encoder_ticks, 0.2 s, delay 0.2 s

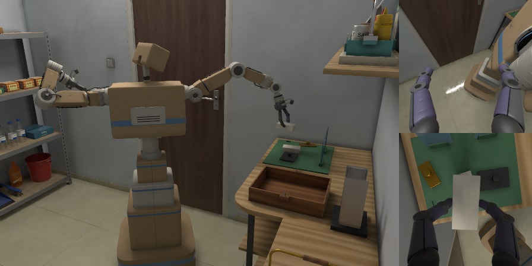R joints 3 123 -92 64 -18 42 -59, -67 -843 959, -27 -26 -93, -68 73 -1, 46, tips 0 -31 146, 0 32 146. L joints 89 123 -33 126 -77 75 166, 166 365 1157, 36 -72 -60, -86 -50 7, 126, tips 0 75 146, 0 -74 147. Torso joints 440. Base. Camera -1854 -50 1554, 94 -13 -33, -14 -99 -1
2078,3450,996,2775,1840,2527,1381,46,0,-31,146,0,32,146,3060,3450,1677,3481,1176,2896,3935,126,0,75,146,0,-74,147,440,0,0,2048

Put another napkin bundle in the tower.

2110,3510,918,2746,1766,2649,1456,32,0,-23,144,0,19,144,3060,3450,1677,3481,1176,2896,3935,126,0,75,146,0,-74,147,440,0,0,2048
